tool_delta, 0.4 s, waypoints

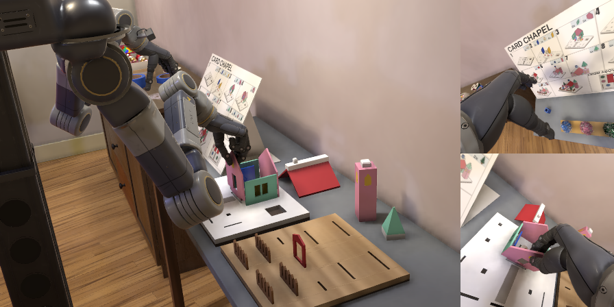R -42 524 1213, 2 100 0, 94 -2 35, 0, tips 16 39 124, 24 53 125, 6 54 125, -10 42 57, -22 41 52. L -247 411 1598, 0 100 0, -70 0 -72, 96, tips 15 12 123, 21 -106 124, 4 -106 125, -13 -107 122, -28 -104 102. Base. Camera 635, -4 39 92, 100 9 0

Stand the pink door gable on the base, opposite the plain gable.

R500500503501501500500t501508498i499496499m500496498r500500500l501499501 B500500500
